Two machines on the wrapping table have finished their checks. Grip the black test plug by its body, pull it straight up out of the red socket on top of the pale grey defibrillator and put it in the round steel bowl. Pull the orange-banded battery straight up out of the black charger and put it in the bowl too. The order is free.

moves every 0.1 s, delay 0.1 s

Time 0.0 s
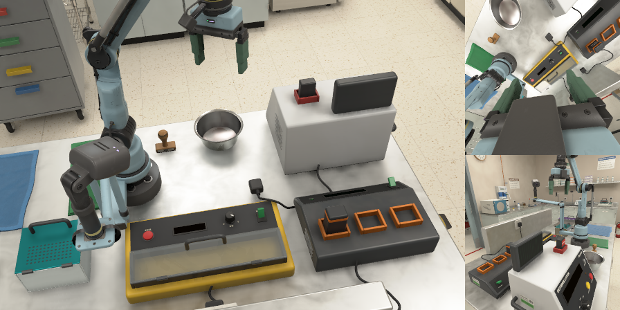C546 R487655465501600494590496457094

hold
R503502503
R509504507500501499463
R518508514500503497500
R528513520501507495500
R535516526502513493500
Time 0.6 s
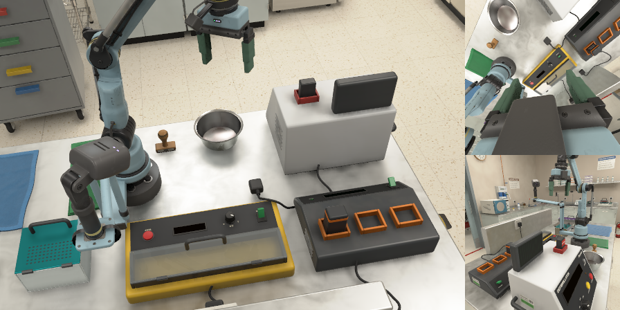C546 R493658471505600494588493453079

R540518530504518491500
R542519532505523490500
R543520532507526489500
R542520532509528489500
R542521533510529490500
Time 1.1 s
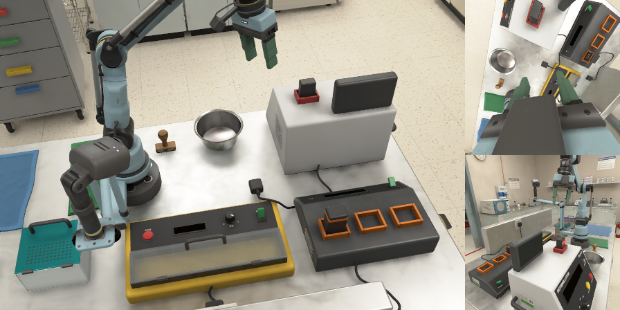C546 R514668487520598499560487421057

R540523532511528491500
R539525530511526492500
R536528525510522493500
R531532520509518495500
R522529512506511497500
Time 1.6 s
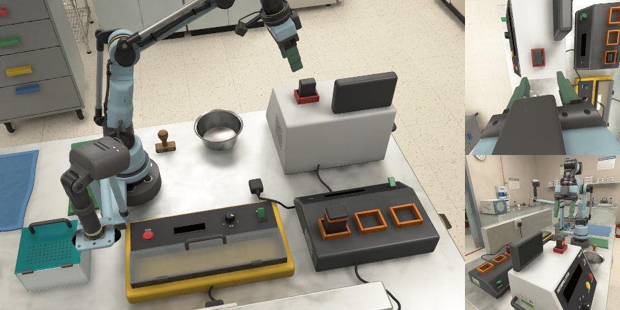C546 R531680501532595504524496403057

R514523506503505499500
R507513502
R502506501
R500501500
hold
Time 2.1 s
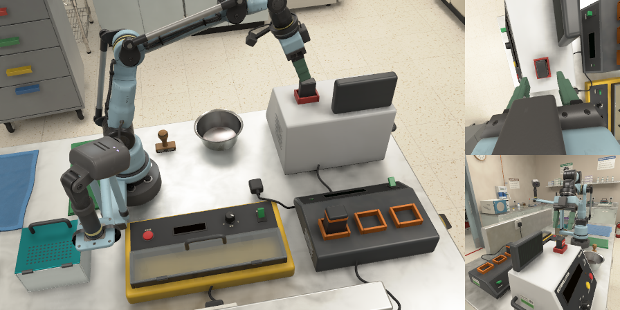C546 R536688503533594506517500401057

hold
R502504500
R504509501
R506516501
R507522502
R509525502
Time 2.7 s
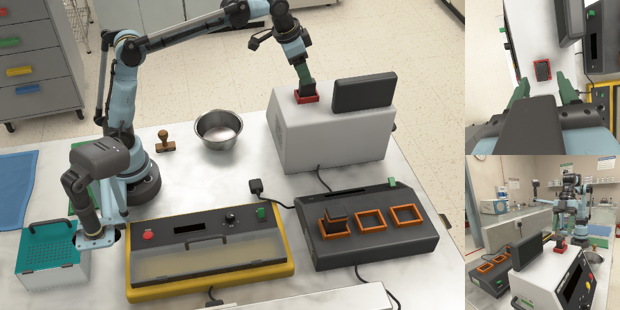C546 R538693504533594506517500401057

R509524502500499500460
R507519501500499500460
R505513501500500500460
R503507500
hold
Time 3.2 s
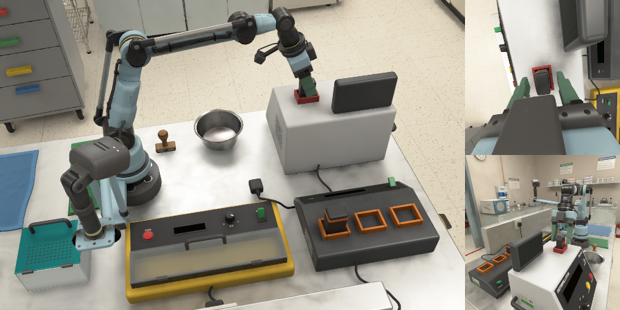C546 R542703504534594506517500401045

R500500500500500500460
R500499500500500500469
hold
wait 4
R500496500
R500491500
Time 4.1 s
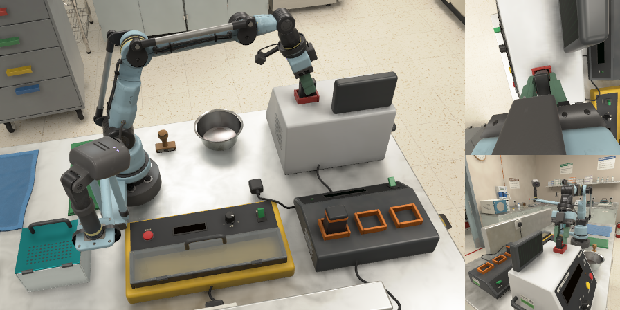C546 R542703504533594506517500401031

R500485500
R500481500
R500482500
R500487500
R500493500
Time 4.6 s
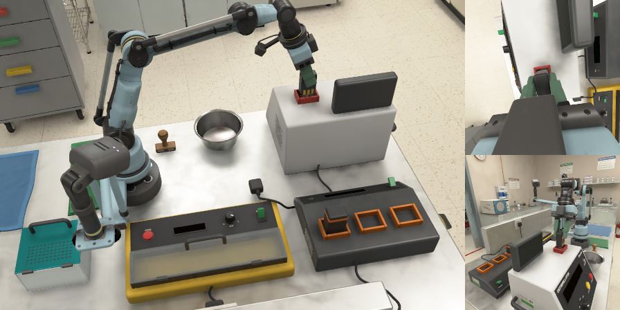C546 R542696504533594506517500401031

hold
hold
hold
R495493501
R488487502
R474484506500501501500
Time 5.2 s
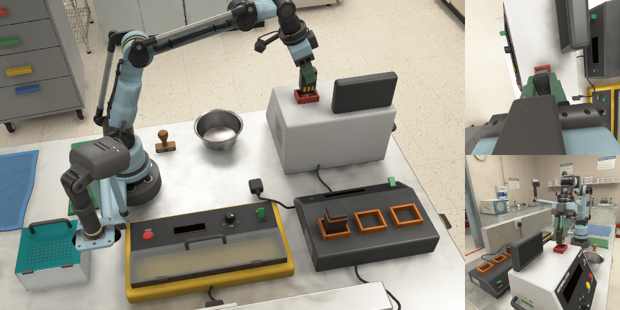C546 R541693504534594506517500401031

R460487511500503501500
R450496515500506502500
R446505517500508503500
R446514518500510503500
R448520517500512503500
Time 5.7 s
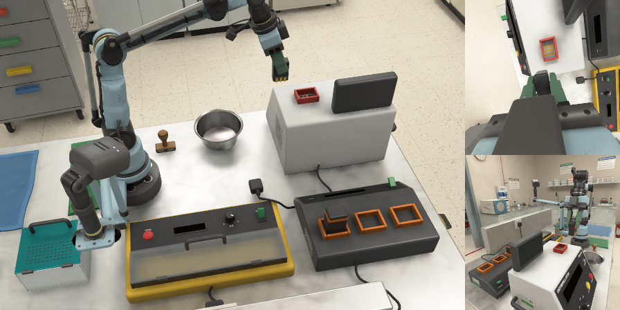C546 R521689510532595503510500400031

R450526516500513502500
R451530515500512501500
R454534515499511500500
R456536514499511500500
R458539513500509499500
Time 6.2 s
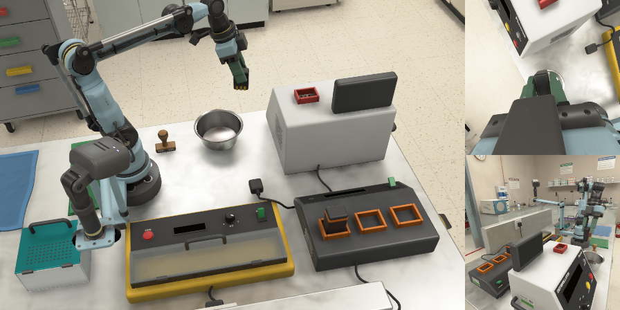C546 R495703517530595496489500401031

R462541512500507498500
R470544510500506498500
R479544507500505499500
R489536504501503499500
R497525502
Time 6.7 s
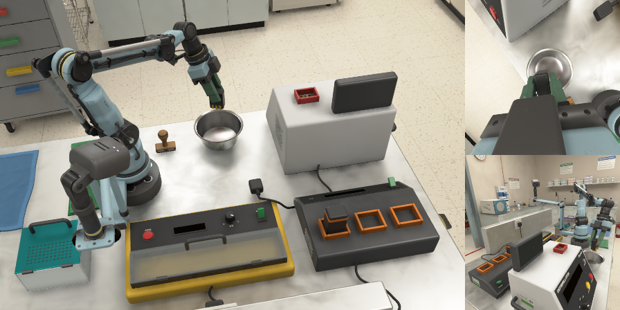C546 R478724522533594491476499403031

R500512500500501500500
R501504500
R500500500
hold
hold
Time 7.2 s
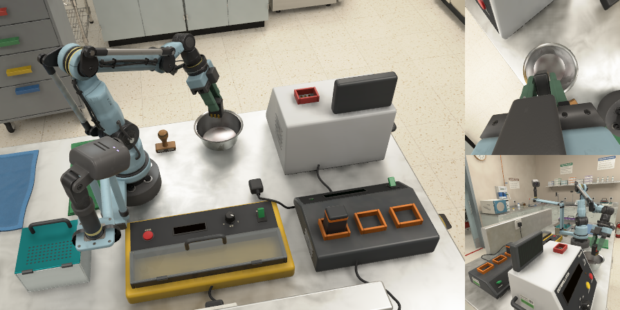C546 R477731523533594491475500403031

R501505500500499500500
R502512500
R503521501500499500500
R504527501
R505531501
R504530501
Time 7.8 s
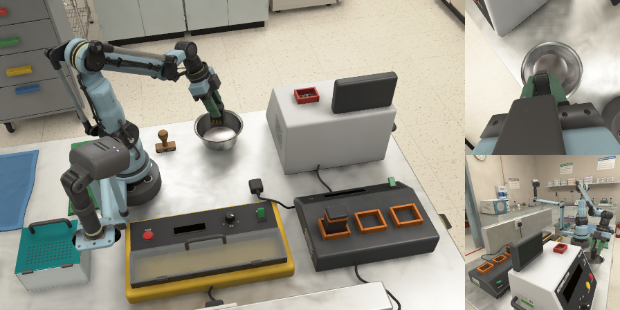C546 R478739523533594492476500403031

R503526501
R502520501500501500500
R502512501
R501507501500501500510
R501503500500500501509
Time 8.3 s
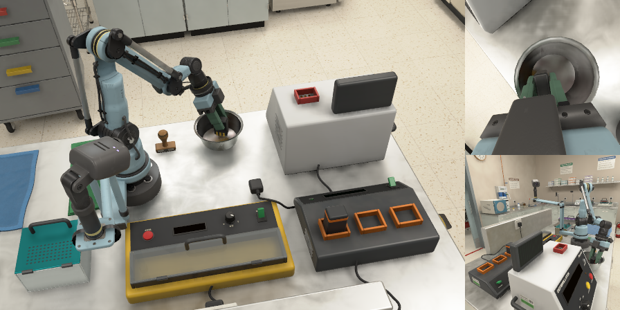C546 R480751523533594491475500403031

R500501500
hold
hold
hold
hold
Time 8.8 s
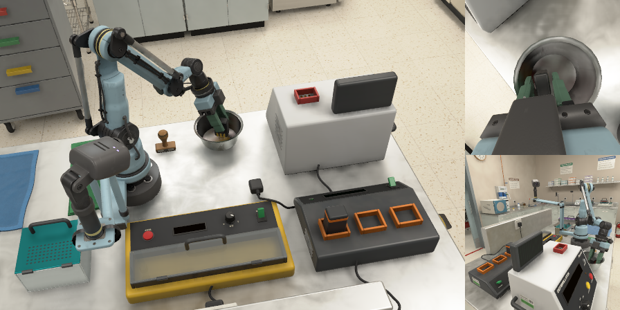C546 R480752523533594491475500403040

hold
R499492500
R498483500500499500500
R496469501500498500500
R496458500500497500528
R498451493500496502500
R503451484499495503500
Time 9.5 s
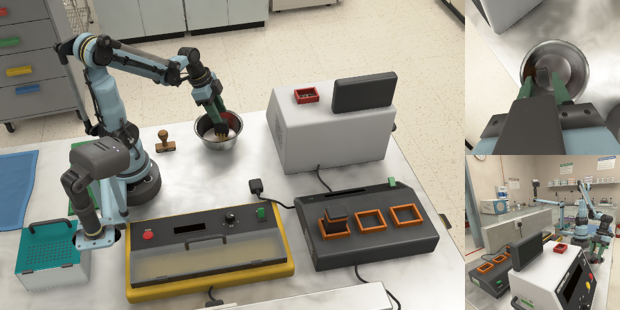C546 R479740524533594492477500403040

R510458471499498503500
R517468460500501504500
R522479452500504504500
R523486450500504504500
R524490449500503503500
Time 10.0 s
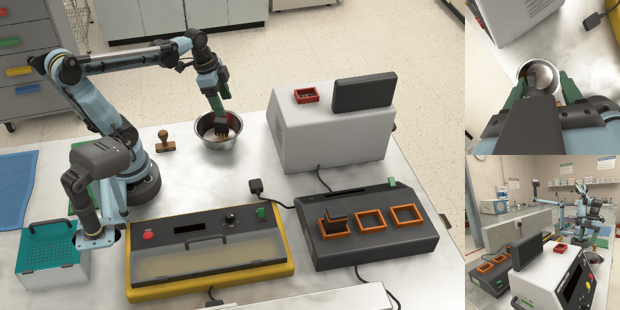C546 R485721508526596492479498402068

R525490449501502503500
R526491449501501502500
R527491449502499501500
R527492450502497500500
R528491449502496500500
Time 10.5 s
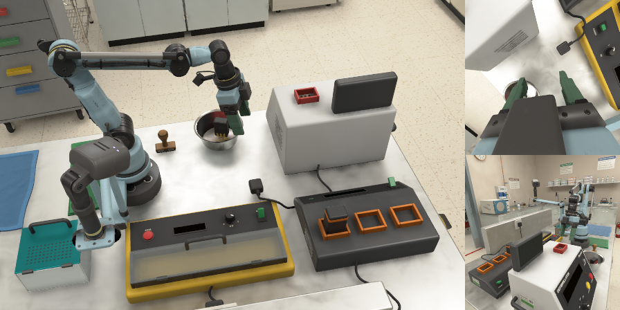C546 R498716483521598494477500403068

R528492450501495499500
R528493451501494498500
R529493451501492497500
R530493451500491496500
R531494451499491496500
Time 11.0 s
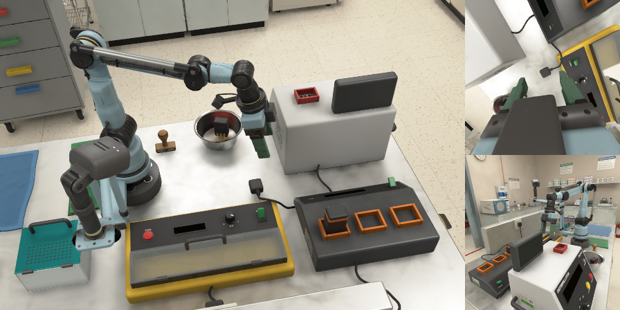C546 R513712458523597500487504401068

R531495452499491495500
R531495452499491495500
R531495452499491495500
R532497453498491496500
R532501454498492496500
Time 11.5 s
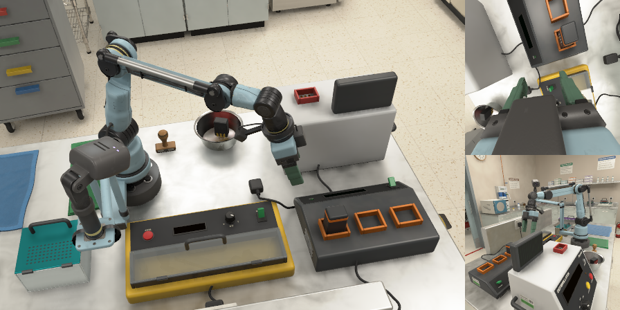C546 R529709434530595504503504400068

R531510461498492496500
R529518469498493496500
R522521482
R514519492499498499500
R506511498
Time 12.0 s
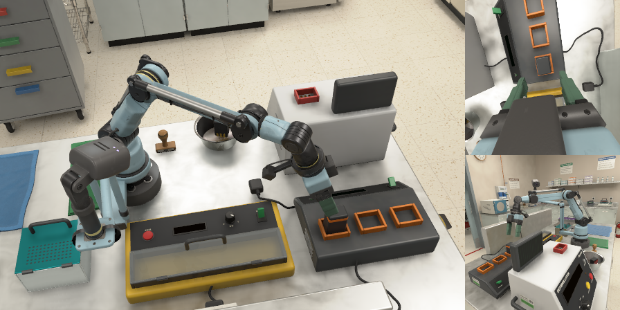C546 R544716416535593506516500401068

R502504500
R500500501
hold
hold
R501504500
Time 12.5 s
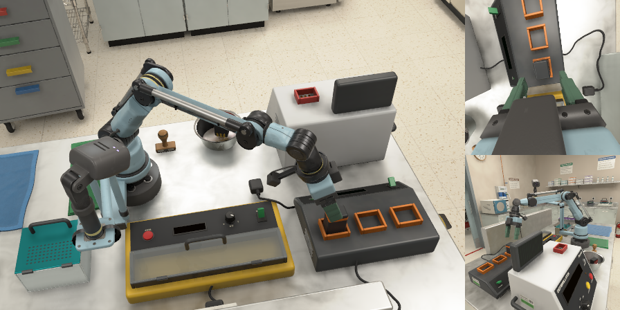C546 R545718416535593506517500401068

R503510501
R506517501500501500500
R508521502
R509524502
R509523502500500500460
